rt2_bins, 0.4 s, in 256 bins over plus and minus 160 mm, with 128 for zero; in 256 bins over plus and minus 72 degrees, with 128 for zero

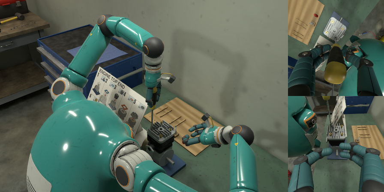R 319 -217 287, -7 83 -56, 100 7 -1, 16, tips 0 -17 129, 12 16 130, -12 16 131. L 282 -52 373, 2 0 -100, -86 -51 -1, 25, tips 0 21 145, 12 -21 146, -12 -20 146. Base. Camera -285 -659 1017, 52 61 -60, 76 -65 0

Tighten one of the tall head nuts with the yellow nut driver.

0 128 128 128 128 128 128 223 128 128 128 128 128 128 128 128 128 128 128 128 127 128 166 217 128 127 128 128 127 128 128 133 128 128 128 128
